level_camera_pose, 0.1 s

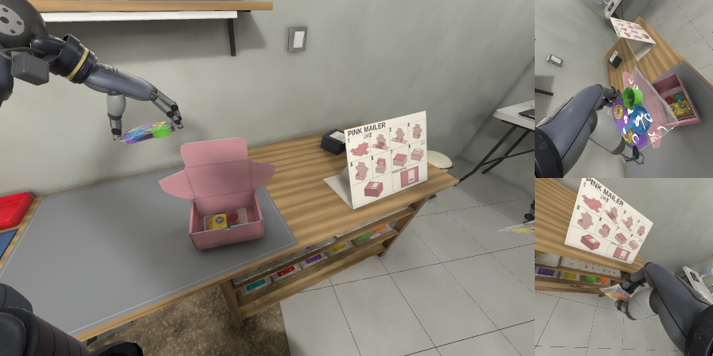R 556 339 240, 1 99 10, 6 -10 99, 3, tips 15 37 124, 24 55 126, 6 55 125, -10 43 55, -22 42 51. L -259 208 400, -8 98 15, -87 0 -50, 96, tips 15 16 122, 21 -108 123, 4 -104 126, -13 -103 122, -27 -99 105. Base. Head 16 41. Camera 592, 0 66 75, 100 0 0
R639585310501599510506490599003t500500500i500500500m500500500r500500500l500500500 L435552350492598515413500450096t500500500i500500500m500500500r500500500l500500500 B500500500 E500500

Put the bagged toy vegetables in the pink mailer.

R639585310501599510506490599000t501516494i498493498m499496498l501499501 L435552350492598515413500450091t499487503i500508502m500508501r500502500l500498500 B500500567
